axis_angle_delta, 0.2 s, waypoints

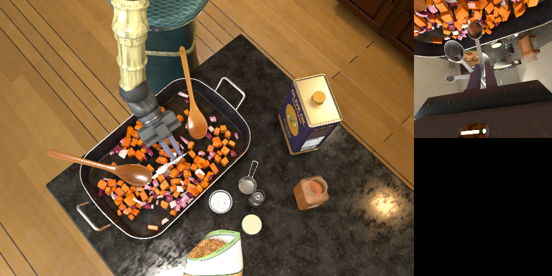R 601 139 173, 60 52 -60, -65 76 1, 11. Camera 940 237 1239, -35 -1 -94, -5 100 1

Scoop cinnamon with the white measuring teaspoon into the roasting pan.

position: -1.0 -1.6 -0.1; rotation: 0.63 -0.77 0.00 9.3; gripper: 0.0
